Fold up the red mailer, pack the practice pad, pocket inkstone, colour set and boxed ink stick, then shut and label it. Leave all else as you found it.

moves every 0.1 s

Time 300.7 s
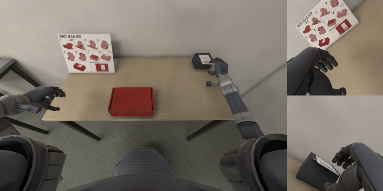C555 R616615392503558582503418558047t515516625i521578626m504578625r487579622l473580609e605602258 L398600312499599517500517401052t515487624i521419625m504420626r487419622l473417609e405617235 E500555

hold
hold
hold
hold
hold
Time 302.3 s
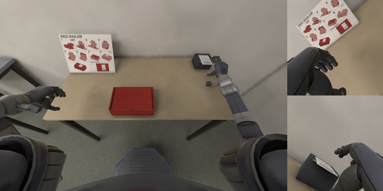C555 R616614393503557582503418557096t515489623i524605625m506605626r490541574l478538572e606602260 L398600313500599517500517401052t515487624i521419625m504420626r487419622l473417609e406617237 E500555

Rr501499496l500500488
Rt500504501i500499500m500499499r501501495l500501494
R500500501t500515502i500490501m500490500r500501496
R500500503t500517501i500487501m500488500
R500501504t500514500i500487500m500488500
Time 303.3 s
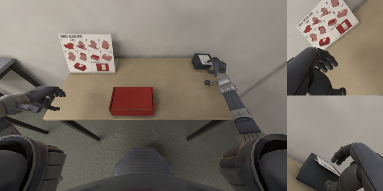C555 R616616397503557582503418557043t515520624i524577625m506580625r490540566l478539559e605602264 L398600313500599517500517401052t515487624i521419625m504420626r487419622l473417609e406617237 E500555

R500501507t500507500i500489500m500488500
R500501508t500502500i500495500m500495500
R500500509t500503500i500496500m500495500
R500500509t500502499m500498499r500500499
R500501510t500499500i500499500m500499500
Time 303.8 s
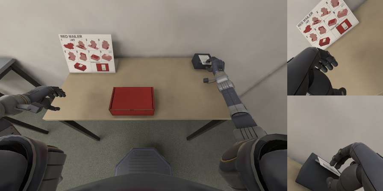C555 R616616401503557582503418557026t515527624i524567625m506568625r490540566l478539559e603601269 L398600313500599517500517401052t515487624i521419625m504420626r487419622l473417609e406617237 E500555

R500501510t500503499i500498499m500498499
R500500507t500499500i501500500m500500501
Rt500503500i500498500m500499500
Rt501508498i499496499m500496499r500500498l501500498
Rt500499501i500501500m500499500r500500499l501500500
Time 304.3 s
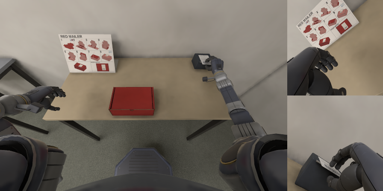C555 R616617405503557582503418557018t515532623i523563625m506565625r490540565l479539558e602600273 L398600313500599517500517401052t515487624i521419625m504420626r487419622l473417609e406617237 E500555

Rt500498500r500500501l500500501
Rt499495501
R500500499l500500501
R501500499
hold
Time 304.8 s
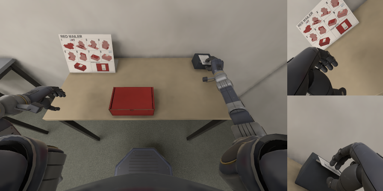C555 R617617405503557582503418557024t515527624i524567625m506566625r490540566l479539560e602600273 L398600313500599517500517401052t515487624i521419625m504420626r487419622l473417609e406617237 E500555

hold
Rt500501500i500499500m500498500
Rt500505500i500496500m500495500
Rm500495500
Rt500504500i500495500m500495500
Rt500504500i500495500m500495500
Ri500495500m500495500
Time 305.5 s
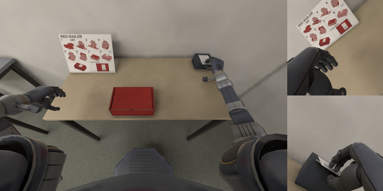C555 R617617405503557582503418557014t515532624i524562625m506561625r490540566l479539560e602600273 L398600313500599517500517401052t515487624i521419625m504420626r487419622l473417609e406617237 E500555

Rt500504500i500495500m500497500
Rt500504500i500495500m500500499
Rt500504500i500498500
Rt500504500i499500499
Rt500504500i499500499
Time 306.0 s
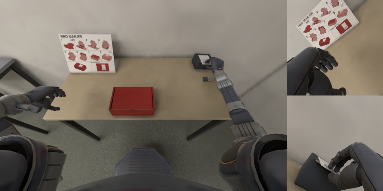C555 R617617405503557582503418557005t515538624i524558626m506559625r490540566l479539560e602600273 L398600313500599517500517401052t515487624i521419625m504420626r487419622l473417609e406617237 E500555

Rt500504500
Rt500504500
Rt500503498i499497499m500498499r500500499
Rt501507497i499495499m500496499r500500497l500500498
Rt501509496i499493498m500494498l501500497
Rr500500497
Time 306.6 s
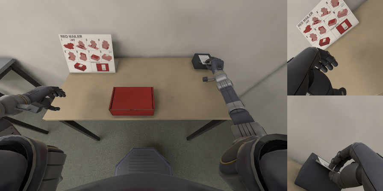C555 R617617405503557582503418557001t515542623i524558625m506559625r490540564l479539558e602600273 L398600313500599517500517401052t515487624i521419625m504420626r487419622l473417609e406617237 E500555

Rr500500497l501501497
Rr500500497
Rt500506498r500500497l500500498
R500500499r500500497l500500498
Rl500500498
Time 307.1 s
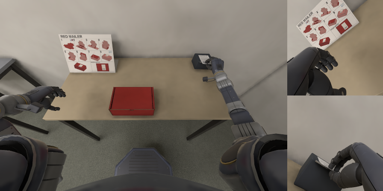C555 R617616405503557582503418557000t515543623i524558625m506559625r490540560l479540554e602600273 L398600313500599517500517401052t515487624i521419625m504420626r487419622l473417609e406617237 E500555

Rr500501497l500501498
R500500499
hold
Rr500501499l500501498
R500499499
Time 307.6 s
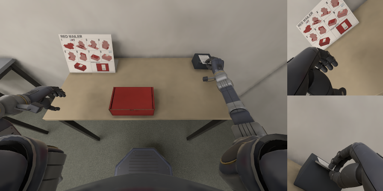C555 R617616405503557582503418557000t515543623i524557625m506558625r490541557l478541552e602600273 L398600313500599517500517401052t515487624i521419625m504420626r487419622l473417609e406617237 E500555

R500491499
R500480499t501505498r500501499
R500467496t501506498i499494498m499496498
R499456493r499502499
R499450488i499496499
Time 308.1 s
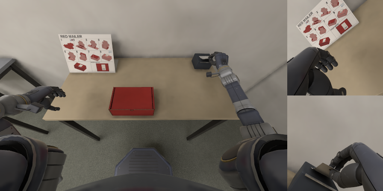C555 R617604404503557582503418557000t515544623i524555625m506556624r490542556l478542551e608594270 L398600313500599517500517401052t515487624i521419625m504420626r487419622l473417609e406617237 E500555

R499451482
R499466484
R499486493
hold
hold
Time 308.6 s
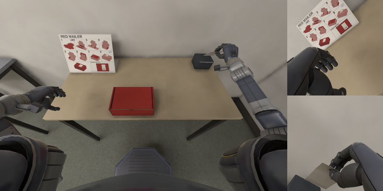C555 R617590399503557582503418557000t515544623i523555625m506556624r490543556l478542551e615586264 L398600313500599517500517401052t515487624i521419625m504420626r487419622l473417609e406617237 E500555

R480499490
R460499481
R452499478500499499500
R452499479
R452501479
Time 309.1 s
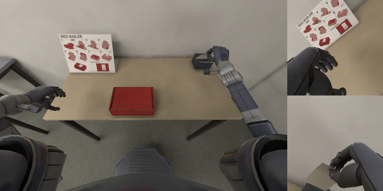C555 R598590390503557582502418557000t515544623i523555625m506556624r490543556l478542551e611597258 L398600313500599517500517401052t515487624i521419625m504420626r487419622l473417609e406617237 E500555

R453500479
R453500479
R453500479500499500500e479523495
R453500479e478521496
R453500479t500505499i499496498e475521497
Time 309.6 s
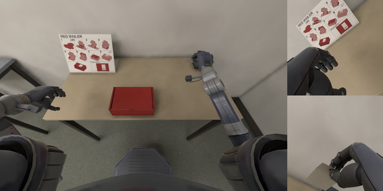C555 R572590379503557582501418557000t515544623i523555625m506556624r490543556l478542551e599611255 L398600313500599517500517401052t515487624i521419625m504420626r487419622l473417609e406617237 E500555

R452500479500499500500e473520498
R452500480e472519498
R453500480500499500500e470518498
R454500479e470517498
R454500479e470515498
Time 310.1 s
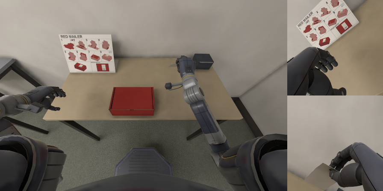C555 R546590368502557582501418557000t515543624i523555625m506556624r490543556l478542551e583621253 L398600313500599517500517401052t515487624i521419625m504420626r487419622l473417609e407617237 E500555

R453500479500499500500e471512499
R453500479e474509501
R453501479e479507504
R453501479500499500500e484503510
R454500479e488500516
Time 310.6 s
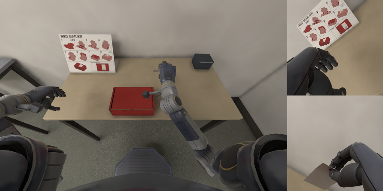C555 R520591357501557582500418557000t515543624i523555625m506556624r490543556l478542551e569626255 L398600313500599517500517401052t515487624i521419625m504420626r487419622l473417609e407617237 E500555

R454500479e490498524
R457500480e490496528
R473499487500499500500
R491499495
hold
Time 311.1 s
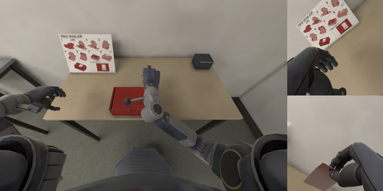C555 R503591350501557582499418557000t515543624i523555625m506556624r490543556l478542551e565624265 L398600313500599517500517401052t515487624i521419625m504420626r487419622l473417609e407617237 E500555

hold
B499501500
B492505500
Rt500506498i500495499 B480513500
B467521501
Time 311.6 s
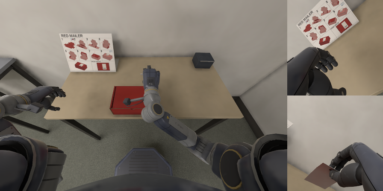C555 R503591349500558582499418558000t515544623i523555625m506556624r490543556l478542551e564624263 L398600312499599517500517401052t515487624i521419625m504420626r487419622l473417609e406617235 E500555

R498497495501500500500 B459526501
R498498496 B457527501
R500500500t500507497m500496499 B463524501
B474517501
B488507500
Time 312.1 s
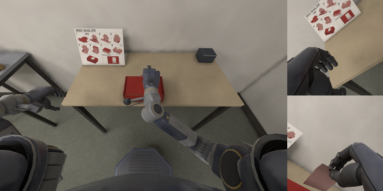C555 R504590350500557582499418557000t515543623i524554625m506556624r490543556l478542551e566624266 L399600314500598518500518402052t515487624i521419625m504420626r487419622l473417609e408618239 E500555

hold
hold
hold
hold
hold
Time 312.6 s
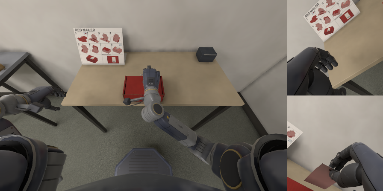C555 R503591350500557582499418557000t515543623i524554625m506555624r490543556l478542551e565624264 L398600313500599517500517401052t515487624i521419625m504420626r487419622l473417609e407617237 E500555

hold
hold
hold
R503498499 L517500509499508501500t500493500i500507500m500507499r500507500l500507500
R505497498500501501500 L533500519498515502500t500499500i500502500m500502499r500506500l500506500
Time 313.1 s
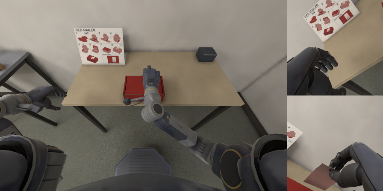C555 R503591350500557582499418557000t515543623i524554625m506555624r490543556l478542551e565624265 L401600314500599517495517401050t515486624i521421625m504421626r487420622l473419609e406617238 E500555

L539500523498518502500t500493499i500503500m500502499r500506500l500506500
L539500523498519502500t500498500i500503500m500503500l500503500
L539500523498519502500t500496500i500504500r500505500l500505500
L539501523498518501500t500497500i500504500m500504500e487488525
L539501523498518501500t500496500i500504500m500504500e489487527
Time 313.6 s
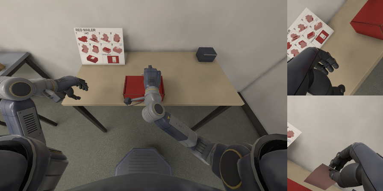C555 R504590350500557582501418557000t515543623i524554625m506555624r490543556l478542551e565624264 L422601327501599511461511409038t515480624i521427625m504427625r487429622l472427609e399612251 E500555

L539500523499518502500t500496500i500504500m500504500e491486530
L539500523499518502500t500494499m500501500
L539500523498518501500t500498500m500502500
L539501523498519501500t500495499i500503500
L539501523499518502500t500502500i500499500m500499500
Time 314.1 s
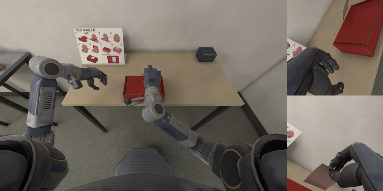C555 R504590349500557582501418557000t515543623i524554625m506555624r490543556l478542551e565625264 L443602340501600507432506427028t515474624i521431625m504430625r487430622l472428609e396603269 E500555

L539500523499518502500t500495499i500503500m500501500
L539500523498518501500t500503501i500499500m500500501
L538500522498518501500t500502501m500501500
L538500522498518501500e516479536
L539500523499518502500e519477536
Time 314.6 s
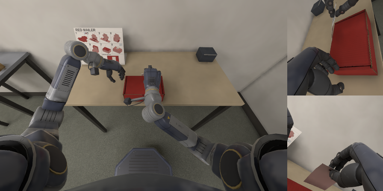C555 R504590349500557582501418557000t515543623i524554625m506555624r490543556l478542551e565625264 L464602353500600502411501455029t515475624i521431625m504431625r487430622l472428609e403593290 E500555

L539501523499518502500
L539501523498518501500
Rt501507498i498495498 L536500521498517501500
L523500512500510501500
L508499503501503500500
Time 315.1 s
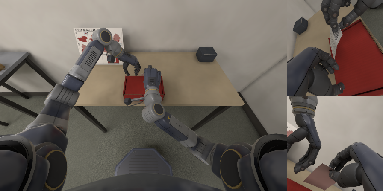C555 R504590349500557582501418557000t514543624i523554625m506555624r490543556l478542551e565624263 L482603364497600499401497483030t515475624i521431625m504431625r487430622l472428609e417582306 E500555

hold
hold
L499500499500500500500
hold
R501500500
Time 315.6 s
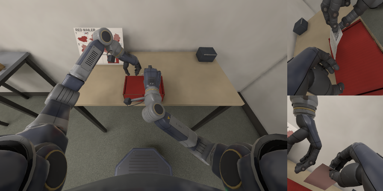C555 R504590349500557582501418557000t514543624i523554625m506555624r490543556l478542551e565625264 L482603364497600500401497484030t515475624i521431625m504431625r487430622l472428609e417582306 E500555

hold
hold
hold
R500508503
R500516505500499499500
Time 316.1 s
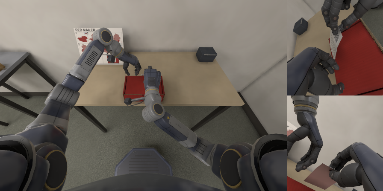C555 R504593351500557582500418557000t514543624i523554625m506555624r490543556l478542551e565625263 L482603364497600500401497483030t515475624i521431625m504431625r487430622l472428609e417582306 E500555

R501518501
R501518495 L502500499
R500518490e492507467 L511503499
R500517487e495504471 L521505499
R500516488e507500487 L526506499
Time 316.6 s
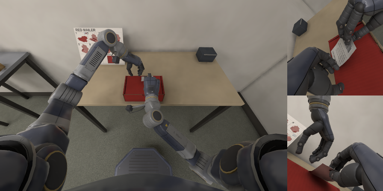C555 R504603347500557582500418557000t514543624i523554625m506555624r490543556l478542551e563628248 L488605364497600500401497484030t515475624i521431625m504431625r487430622l472428609e420583307 E500555

R501518490e520496504 L526507499500499500500
R501520491e524494510 L526507500
R501519492e520494509 L526507499
R500511494 L525510498
R500503497 L523514498
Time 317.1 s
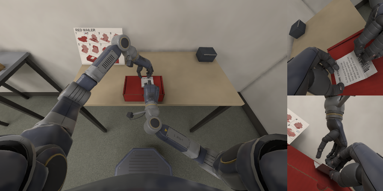C555 R504611344500557582499418557000t514543624i523554625m506555624r490543556l478542551e572625251 L502610364497600499402497483030t515475624i521431625m504431625r487430622l472428609e427583309 E500555

L514514498
L505512499
L500508499
Li500499501
Li500498501m500498501
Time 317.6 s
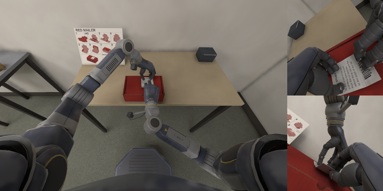C555 R504611344500557582500418557000t514543624i523554625m506555624r490543556l478542551e572625252 L505613364498600500402498483028t515476624i521432625m504432624r487430622l472428609e430585309 E500555

hold
Li500497501m501497502
hold
hold
Li500496502m500496502
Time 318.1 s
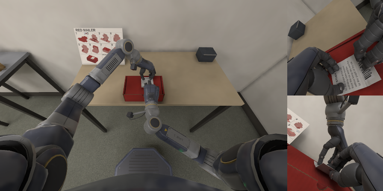C555 R504611344500557582500418557000t514543624i523554625m506555624r490543556l478542551e572625252 L505613364499600500402499483028t515476624i521433625m504432625r487430622l472428609e430585309 E500555

hold
R499500499 Li500495501
Lm500496502
Li500494501
Lm500495502
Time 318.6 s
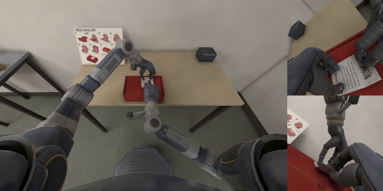C555 R504611344500557582500418557000t514543624i523554625m506555624r490543556l478542551e572625252 L505613364499600500402499483029t515476624i521432625m504432625r487430622l472428609e430585309 E500555

hold
R499498500t500504499i500497499m500498499 L499503499
R499496500t501500500i501500500m500500501 L499497499i501494501
R500495500t500498500i500502500m500502500 L499494491i501494501
R501494499t500497500i500503500m500503500 L500495476i500499500e489504495
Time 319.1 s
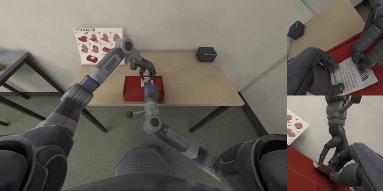C555 R504609344500558582499418558000t514541624i523555625m506556625r490543556l478542551e571626250 L504611361497600500402497483034t515476624i522426627m504427627r487430622l472428609e429585309 E500555

R501495498t500496500i499504500m500504500 L499502473i500503499m500502499
Rt500491500i500506500m500506500r500499502l500499501 L499510484i499504499m500503499
Rt500491500m500504500r501496504l501498505 L500513495i500504499m500503499
Rt500492499r500499505l500499504 L499511499
Ri501502501m501501501r500499503l501498504 Li500502500m500501500
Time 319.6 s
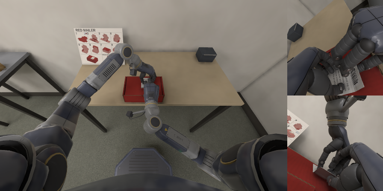C555 R504609344500557582499418557017t515529624i523561625m506561624r490541560l478540555e571626251 L505613356499600501402499482031t515476624i521430625m504431625r487430622l472428609e426589306 E500555

R500500500r500501504l501499504 Li500502500
R500500498499500500500l501499504
R500500494497500500500t499501500r500501503l500501503
R500499491495500500500t499502501r500500502l500500502
R499498488494500500500t499504500 Lt500499500
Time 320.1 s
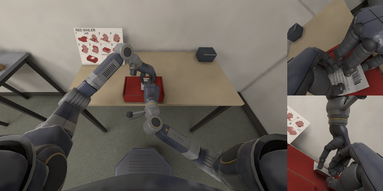C555 R504610342500562579500421562020t516527625i524562626m507562625r490541564l478539559e570626250 L505613355499600500402499483030t516477625i521431625m504431625r487430622l472428609e426589306 E500555

R499497485493500500500t499505500r500499501
R499497483492500501500r500499501 Lt498498500i500501501m500498501
R499497485493499501500t499504499
R499497490496499500500 Lt495498500m499496502
Lt496498499i499497501
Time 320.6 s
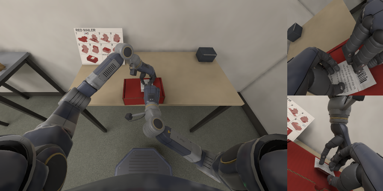C555 R504610337500569572500428569015t515533624i524562626m507562625r490540566l478539560e569626250 L505613355499600500401499483027t516475625i522434625m504433625r487430622l472428609e426589307 E500555

Rt500500499 Lt496499499i499496501m499496502
Rt501499500 Li499495501
Lt500501500m500495502
Lt501501500i499494501
R501501502 Lt502501501i499493502
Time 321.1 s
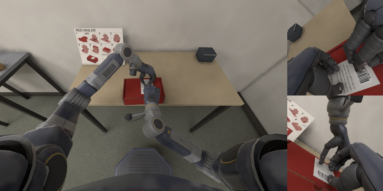C555 R504609337500569572499428569015t515532624i524562626m507562625r490540566l478539560e569626250 L505613356499600500401499483027t514475624i521434625m504432625r487430622l472428609e426589307 E500555

Li499493502m500494503
Li500493502
Li500493501m500494502
Li500493501
R500500499 Lm499494502
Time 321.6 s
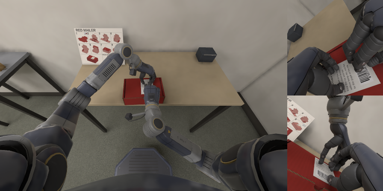C555 R504610337500569572500428569015t515532624i524562626m507562625r490540566l478539560e569626250 L505613356499600500401499483030t515476625i520430625m504431625r487430622l472428609e426589307 E500555

R499499489497500500500 L499505500i501495501m499494502
R498498478494499500500 L500501499500500501500
R497499473493498500500 L500498497500498501500m500494502
R496502472494498500500 L499495494499496502500
R493511476494499500500 L499496486i500502500m500497501
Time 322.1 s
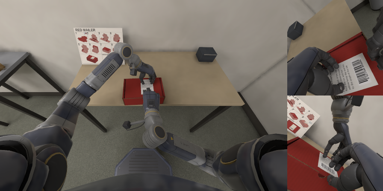C555 R502610324498576565498435576015t515532624i524562626m507562625r490540566l478539560e571626251 L504612353498600499402497479035t515476625i521426626m504425627r487430622l472428609e425589306 E500555

R490520481494499499500 L500499480500498501500i500504499m500502499
R490526488494499499500e502499500 L500505485i500504499m500505499
R492527493496499500500e504499501 L500509494i500503499m500505498
R495526499 L500508499
R498523503499500500500 Lm500502500
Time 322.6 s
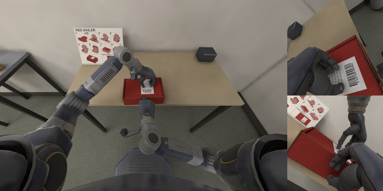C555 R498624321498580559497441580015t515532624i524562626m507562625r490540566l478539560e573625254 L504613349498600500402498478030t515476625i521431625m504430625r487430622l472428609e423592304 E500555

R500514503 L498500499
L498494497m501502501
L500494484e495499499
L502497470e492505493
L501505474m500499499
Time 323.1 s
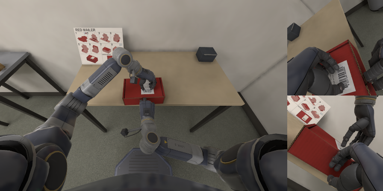C555 R498626321498581559497441581015t515532624i524562626m507562625r490540566l478539560e575624254 L504612341497600499402497478029t515476625i521431625m505432626r487430622l472428609e421592302 E500555

L501511488
L500509497m499499500
L499506499
Li500499501
hold
Li500498501m500498501
Lt500500499
hold
Li500497501m500497502
